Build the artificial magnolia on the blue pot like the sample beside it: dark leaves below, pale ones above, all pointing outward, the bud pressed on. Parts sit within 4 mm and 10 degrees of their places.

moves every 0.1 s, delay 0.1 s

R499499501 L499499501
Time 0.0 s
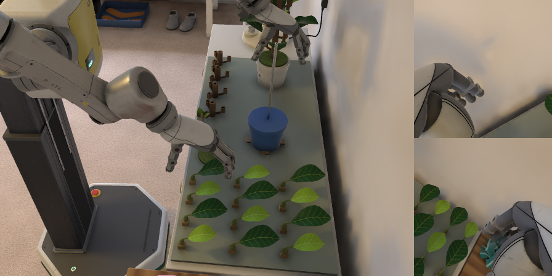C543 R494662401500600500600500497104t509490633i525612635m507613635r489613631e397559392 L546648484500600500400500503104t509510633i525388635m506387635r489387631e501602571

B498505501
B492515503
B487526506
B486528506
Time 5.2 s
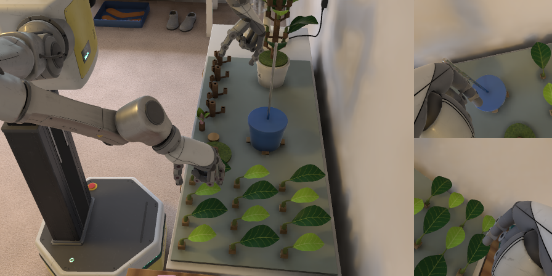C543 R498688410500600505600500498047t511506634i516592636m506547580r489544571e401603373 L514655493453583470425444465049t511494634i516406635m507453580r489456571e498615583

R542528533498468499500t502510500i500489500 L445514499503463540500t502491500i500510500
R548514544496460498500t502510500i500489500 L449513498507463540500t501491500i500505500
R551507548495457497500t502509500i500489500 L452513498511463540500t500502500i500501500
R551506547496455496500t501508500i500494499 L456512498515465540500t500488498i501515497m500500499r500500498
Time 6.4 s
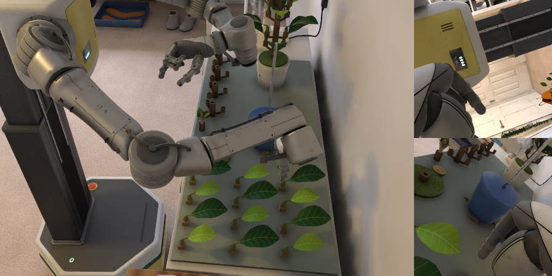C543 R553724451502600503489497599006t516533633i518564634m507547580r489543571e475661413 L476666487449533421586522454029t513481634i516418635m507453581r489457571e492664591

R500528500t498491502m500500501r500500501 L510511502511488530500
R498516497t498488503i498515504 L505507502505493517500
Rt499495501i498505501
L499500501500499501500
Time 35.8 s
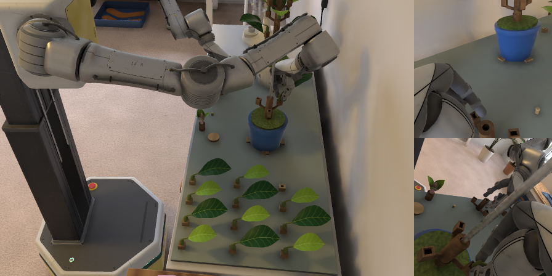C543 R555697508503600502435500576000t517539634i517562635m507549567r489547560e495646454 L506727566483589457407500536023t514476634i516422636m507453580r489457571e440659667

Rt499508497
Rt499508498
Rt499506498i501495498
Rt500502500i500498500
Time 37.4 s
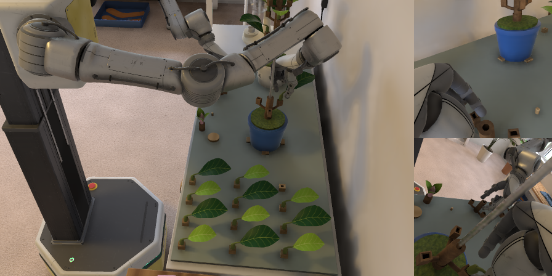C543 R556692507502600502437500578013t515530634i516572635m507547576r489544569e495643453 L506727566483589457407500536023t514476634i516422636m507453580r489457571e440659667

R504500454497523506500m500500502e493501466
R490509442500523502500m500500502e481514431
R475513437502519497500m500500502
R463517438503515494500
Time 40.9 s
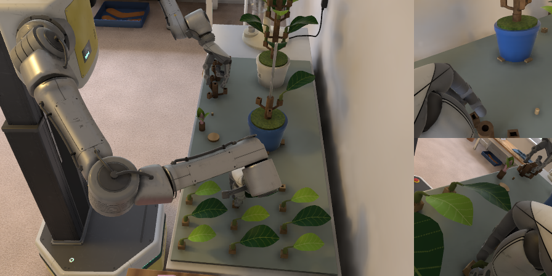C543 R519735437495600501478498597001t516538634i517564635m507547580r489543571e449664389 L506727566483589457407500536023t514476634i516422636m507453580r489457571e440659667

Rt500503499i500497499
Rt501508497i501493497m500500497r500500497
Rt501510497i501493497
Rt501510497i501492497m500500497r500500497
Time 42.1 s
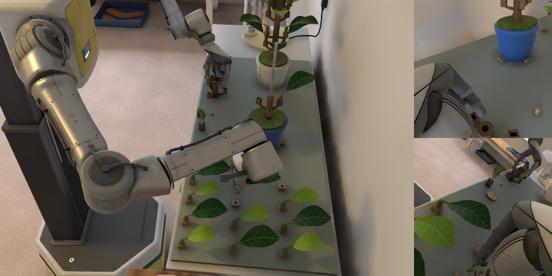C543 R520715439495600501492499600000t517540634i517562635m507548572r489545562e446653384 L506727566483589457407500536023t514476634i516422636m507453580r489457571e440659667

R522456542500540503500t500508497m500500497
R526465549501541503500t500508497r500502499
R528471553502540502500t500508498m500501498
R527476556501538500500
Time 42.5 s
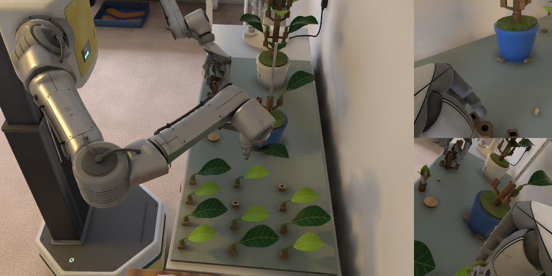C543 R529699456492600503547501588000t517540634i517562635m507548569r489546560e451648385 L506727566483589457407500536023t514476634i516422636m507453580r489457571e440659667

R526478558500538498500
R524481560498538497500
R522484560496537496500
R518488553495532496500
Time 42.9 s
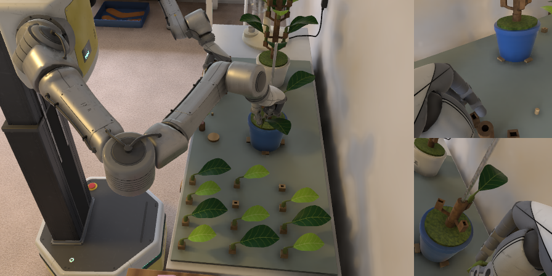C543 R540690480495600505585501552000t517540634i517562635m507549568r489547560e466653399 L506727566483589457407500536023t514476634i516422636m507453580r489457571e440659667

R513494542495525496500
R507505526496515497500
R503513513498507498500
R500511503499503499500
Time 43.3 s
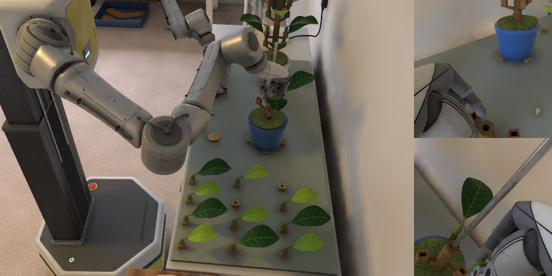C543 R546690495500600500597500524000t517540634i517562635m507549568r489547560e476658413 L506727566483589457407500536023t514476634i516422636m507453580r489457571e440659667

hold
R499500499
hold
hold
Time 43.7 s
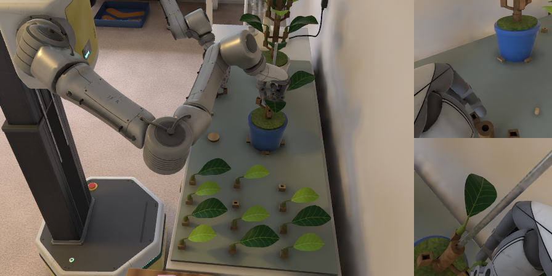C543 R546692495500600500597500523000t517540634i517562635m507549568r489547560e476659413 L506727566483589457407500536023t514476634i516422636m507453580r489457571e440659667

Rt500508497
Rt500508497
R498499498t500508498
Rt500508498
Rt500508498
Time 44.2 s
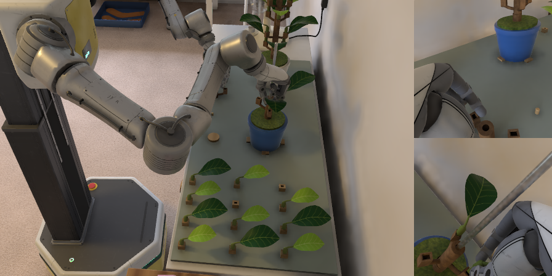C543 R546692495500600500597500523000t517540634i517562635m507549568r489547560e476659413 L506727566483589457407500536023t514476634i516422636m507453580r489457571e440659667

Rt500508497
Rt500508497
R500500499t500508498
R501502498t500508498
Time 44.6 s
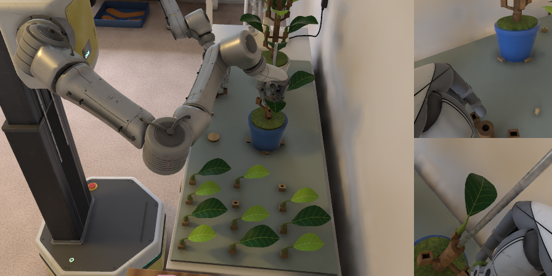C543 R546692495500600500597500523000t517540634i517562635m507549568r489547560e476659413 L506727566483589457407500536023t514476634i516422636m507453580r489457571e440659667

R501503498t500508498
R500504499t500508497
R499504499t500508497
R498505499t500508498
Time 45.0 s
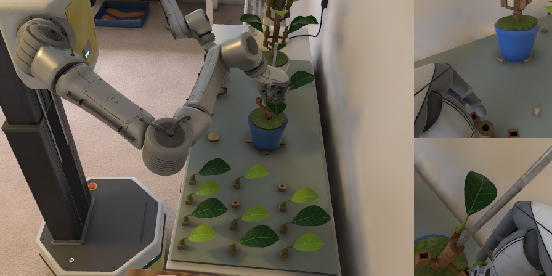C543 R546694494500600500597500523000t517540634i517562635m507549568r489547560e475659413 L506727566483589457407500536023t514476634i516422636m507453580r489457571e440659667

R498505499t500507498
R498505500t500508498
R499504500t500508497
R499503500t500508497
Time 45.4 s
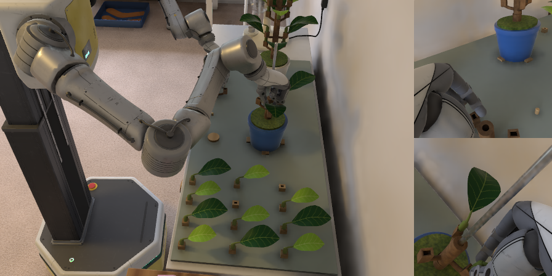C543 R546696494500600500597500523000t517540634i517562635m507549568r489547560e475661413 L506727566483589457407500536023t514476634i516422636m507453580r489457571e440659667

R499502499t500508498
Rt500507498i501492497
Rt500508498
Rt500508497
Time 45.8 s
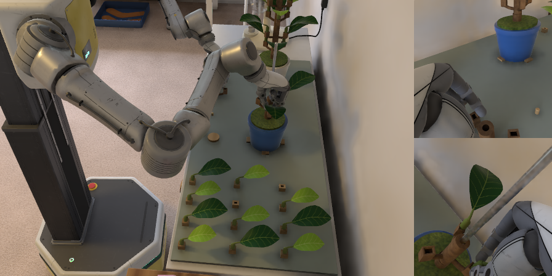C543 R546697494500600500597500523000t517540634i517562635m507549568r489547560e475661413 L506727566483589457407500536023t514476634i516422636m507453580r489457571e440659667

Rt500508497
Rt500504499i501496499
R499500500t500500501i500500501
Ri500501500
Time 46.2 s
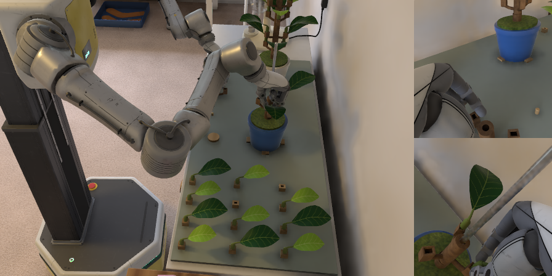C543 R546697494500600500597500523000t517539634i517562635m507549568r489547560e475661413 L506727566483589457407500536023t514476634i516422636m507453580r489457571e440659667

Rt500499500
Ri500501499
Rt500499499
Rt499495499i499505500m500500501
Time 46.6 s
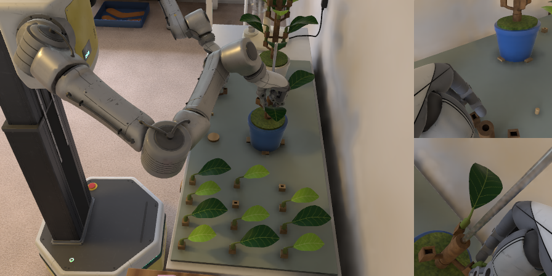C543 R546697494500600500597500523002t516538635i517564635m507549568r489547560e475662413 L506727566483589457407500536023t514476634i516422636m507453580r489457571e440659667

Rt499492499i499508500m500500502r500498505
R498493499t499493500m500499504
R498483499m500498508r500499506
R500471493m500499505r500499506
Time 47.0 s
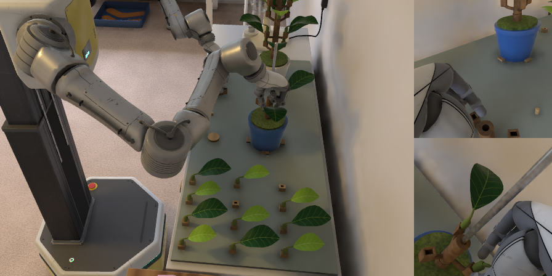C543 R546696494500600500597500523013t515530634i516571635m507548571r489545565e475660413 L506727566483589457407500536023t514476634i516422636m507453580r489457571e440659667

R501462483499499500500m500498505r500499505e502473489
R504460467498502500500m500499504r500499504
R506465450496507499500
R509477438495515500500
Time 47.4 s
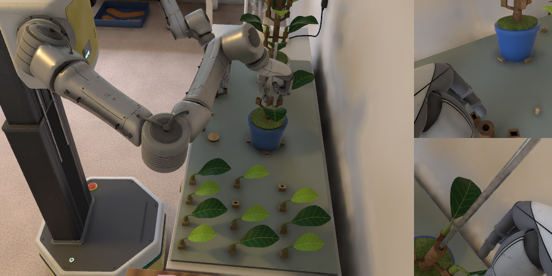C543 R547683488501600498598500522013t515529634i516572635m507546577r489544570e475652409 L506727566483589457407500536023t514476634i516422636m507453580r489457571e440659667

R511493433495523500500m499501502
R513509433495530500500
R513522435494534501500e495503495
R512531438494537502500
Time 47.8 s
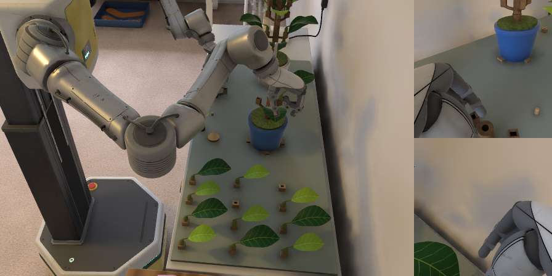C543 R552679461499600492600500493014t515529634i516572635m507546580r489544571e469647400 L506727566483589457407500536023t514476634i516422636m507453580r489457571e440659667

R510537439493540502500
R506543442493542503500
R503547447493544504500
R498552451493546506500
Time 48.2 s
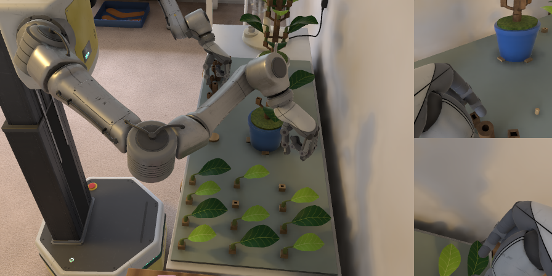C543 R556693436489599488581502441014t515529634i517572635m506547580r489544571e470652402 L506727566483589457407500536023t514476634i516422636m507453580r489457571e440659667

R493557456494547507500e518524535
R489560465495543507500
R488561474496537506500
R489555485498525505500
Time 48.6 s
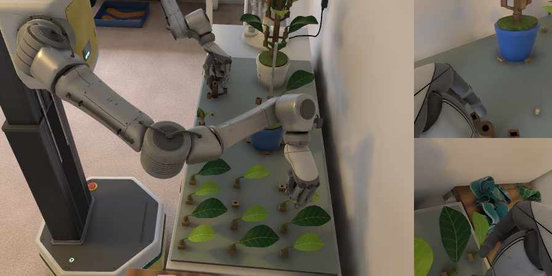C543 R554715418473596494530502405014t515529634i517572635m506547580r489544571e475662414 L506727566483589457407500536023t514476634i516422636m507453580r489457571e440659667

R493541494498512502500
R496525499
R498511500
hold
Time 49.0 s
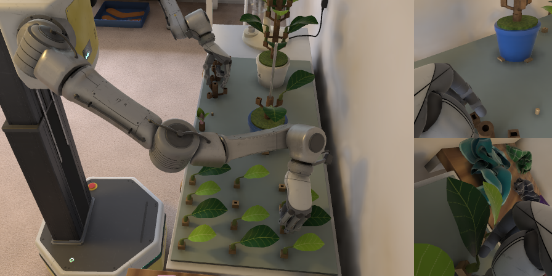C543 R551734414467595499507501400014t515529634i517572635m506547580r489544571e478670425 L506727566483589457407500536023t514476634i516422636m507453580r489457571e440659667

R499500500
hold
hold
hold
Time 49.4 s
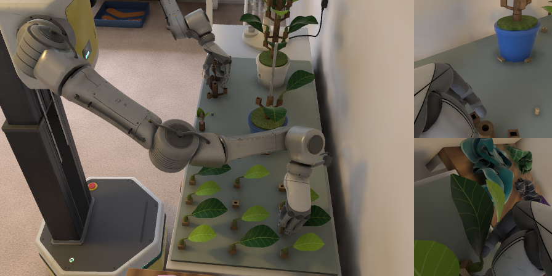C543 R551734414468595498507500400014t515529634i517572635m506547580r489544571e478670425 L506727566483589457407500536023t514476634i516422636m507453580r489457571e440659667

R498499501
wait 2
R499499500
hold
Rt500501500
R499501500501499500500t501504500i500497500
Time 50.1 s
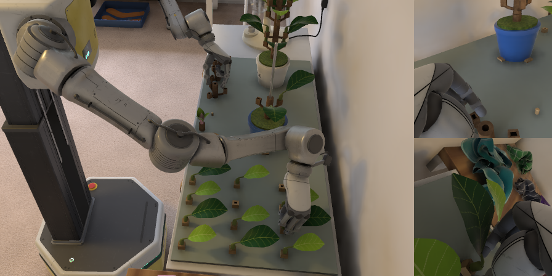C543 R551734414468595498507500400014t515530634i517572635m506547580r489544571e478670425 L506727566483589457407500536023t514476634i516422636m507453580r489457571e440659667

R498503499
R498502499t501504500i500496500
Rt501503500i500496500
Rt501503500i500496500
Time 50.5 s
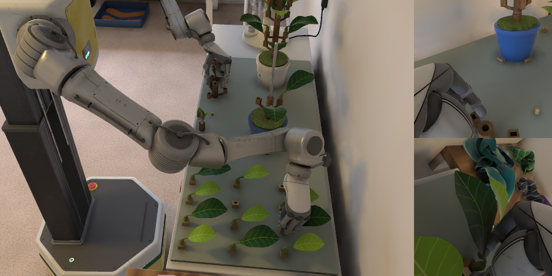C543 R551735414468595499508501400007t516534634i517568635m506547580r489544571e478670425 L506727566483589457407500536023t514476634i516422636m507453580r489457571e440659667

Rt500503500i500496500
Rt500503500i500496500
Rt500503500i500496500
Rt500503500i500496500
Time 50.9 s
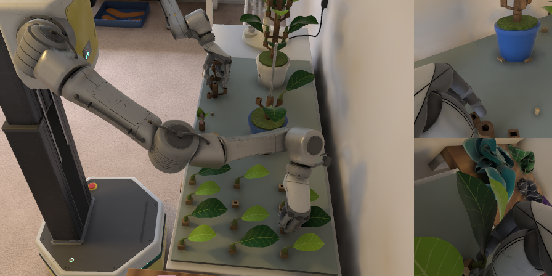C543 R551735414468595499508501400002t516538634i517564636m506547580r489544571e478670425 L506727566483589457407500536023t514476634i516422636m507453580r489457571e440659667

Rt499500500i500499500
Rt500504498i501495498m500500499r500500499
Rt501509497i502491497m501500496r500500497
Rt500509497i501492497
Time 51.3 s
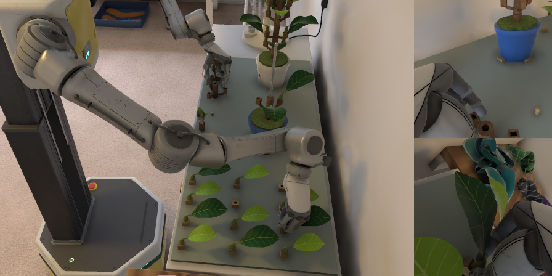C543 R551735414468595499508501400001t516538634i517562635m506547579r489544571e478670425 L506727566483589457407500536023t514476634i516422636m507453580r489457571e440659667

R499498500t501509498m500500497r500500497
R499492500t501508498m500500497r500500497
R499483500t500508498m500500497r500500497
R499468500500499500500t500508498m500500497r500500497e502485491
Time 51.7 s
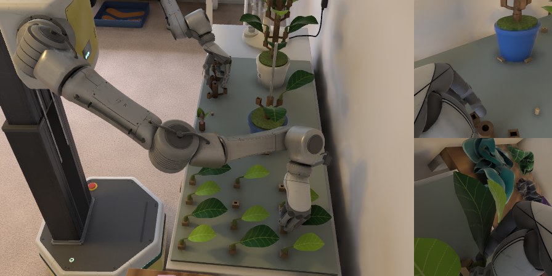C543 R551733414468595498508501400000t517539634i517562635m507547575r489544567e478670425 L506727566483589457407500536023t514476634i516422636m507453580r489457571e440659667

R500455500500495499500t500508498m500500497r500501497e501480484
R506445503501481498500e495475474
R510442508502466496500t500508498m500500497r500501497e490473466
R505445519502457497500e484473463
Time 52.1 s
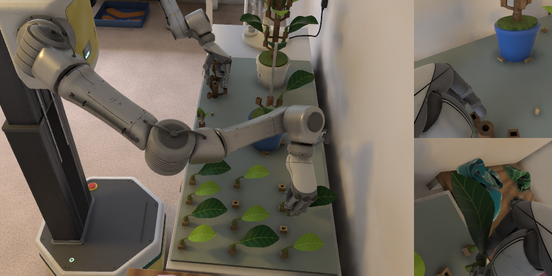C543 R553714415471595493526501403000t517539634i517562635m507547572r489545563e476663416 L506727566483589457407500536023t514476634i516422636m507453580r489457571e440659667

R496451531502453498500t500507498m500500497r500501498e482475465
R486456544501452500500e481479470
R478460552500453501500t500507498m500501498r499501499e484480476
R472465557500455501500t500507497e488484483
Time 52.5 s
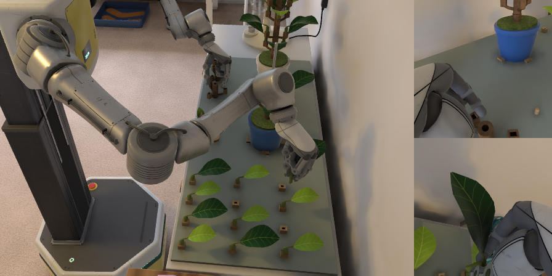C543 R551695429483596478580501440000t517539634i517562635m507548568r489546561e469652402 L506727566483589457407500536023t514476634i516422636m507453580r489457571e440659667

R469470559499458502500e492485488
R467474560499460502500e497487494
R467477561498462502500e502489499
R468479562498462501500e506492504
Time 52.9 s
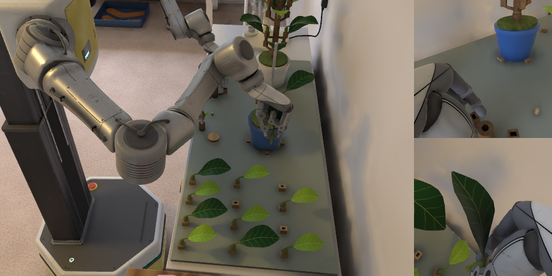C543 R538682455500595468600501501000t517539633i517562635m507548568r488546560e465645396 L506727566483589457407500536023t514476634i516422636m507453580r489457571e440659667

R470482564499461501500e508494506
R475487566500460501500e512496511
R482493567501459501500e516499517
R494503568502459502500
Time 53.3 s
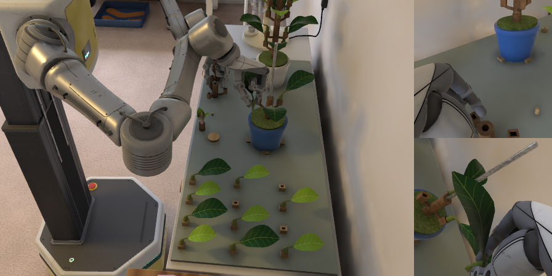C543 R529676482517594471584502555000t517539633i517562635m507548568r488546560e470642400 L506727566483589457407500536023t514476634i516422636m507453580r489457571e440659667

R505512565503461503500
R518521557504467504500
R525527546505474505500
R522530529504484504500
